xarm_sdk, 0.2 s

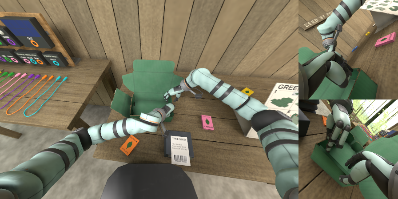R 508 -131 81, 1 2 -100, 3 100 2, 31, tips 13 18 104, 18 61 105, 4 62 105. L 429 -119 84, 33 -31 -89, -66 60 -45, 0, tips 18 -37 68, 14 -43 105, 5 -37 62. Base. Head 0 44. Camera 148 1 558, 61 0 -79, 0 -100 0
right.set_servo_cartesian([508.3, -131.0, 80.5, 178.7, 0.3, 178.0])
right.set_gripper_position(326)
right.move_thumb(12.8, 17.9, 104.4)
right.move_index(17.8, 60.8, 105.4)
right.move_middle(3.6, 62.1, 105.1)
left.set_servo_cartesian([429.2, -118.8, 84.2, -153.0, 0.0, -132.5])
left.set_gripper_position(0)
left.move_thumb(17.6, -36.9, 67.5)
left.move_index(14.0, -43.2, 105.4)
left.move_middle(4.9, -36.6, 62.5)
base.move(0.0, 0.0, 0.0)
head.move(0.0, 43.9)

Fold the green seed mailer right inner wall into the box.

right.set_servo_cartesian([509.1, -131.2, 65.6, 179.6, 0.2, 178.0])
right.set_gripper_position(271)
right.move_thumb(12.7, 20.4, 104.4)
right.move_index(17.8, 57.4, 105.4)
right.move_middle(3.6, 58.4, 105.1)
left.set_servo_cartesian([431.1, -119.1, 70.4, -154.3, 0.1, -132.5])
left.move_thumb(17.6, -37.0, 67.6)
left.move_index(15.0, -38.6, 103.5)
left.move_middle(4.9, -36.7, 62.5)
